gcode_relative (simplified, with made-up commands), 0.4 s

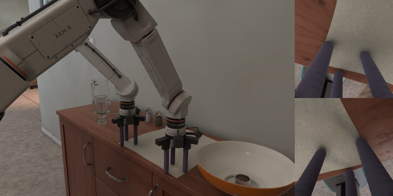R 627 -265 13, 0 0 -100, 41 -91 0, 59. L 632 21 13, 0 0 -100, 58 -82 0, 53. Camera 47 -792 457, 63 74 -24, 76 -65 0

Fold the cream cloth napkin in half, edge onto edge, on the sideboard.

T1 G91 G1 X-3.5 Y8.0 Z-0.5 A0.1 B0.1 C-0.1 S39.0
T2 G91 G1 X-3.1 Y-6.5 Z-0.5 A-0.1 B-0.1 C-0.1 S33.8
